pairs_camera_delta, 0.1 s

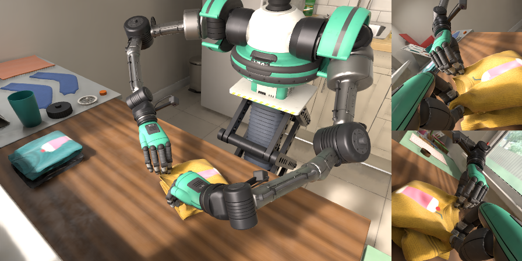R -85 107 729, 14 95 29, 40 21 -89, 0, tips 17 47 121, 18 60 126, 4 54 124, -12 51 122, -28 53 109. L -19 173 636, -22 62 75, 63 68 -37, 0, tips 17 -46 121, 19 -61 126, 3 -58 125, -13 -53 122, -28 -55 109. Base. Camera 563, 0 -82 -58

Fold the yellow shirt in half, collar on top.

R: position x=+2 y=-9 z=-6 thumb thumb_x=+2 thumb_y=+21 thumb_z=-11 index index_x=+1 index_y=-21 index_z=-8 middle middle_x=+1 middle_y=-7 middle_z=-3 ring ring_x=+0 ring_y=+0 ring_z=+0 little little_x=+0 little_y=+0 little_z=+0 | L: position x=+3 y=-8 z=-6 thumb thumb_x=+1 thumb_y=-19 thumb_z=-10 index index_x=+0 index_y=+19 index_z=-7 middle middle_x=+1 middle_y=+8 middle_z=-4 ring ring_x=+0 ring_y=+0 ring_z=+0 little little_x=+0 little_y=+0 little_z=+0 | base forward=+0 left=+0 turn_left=+0.0
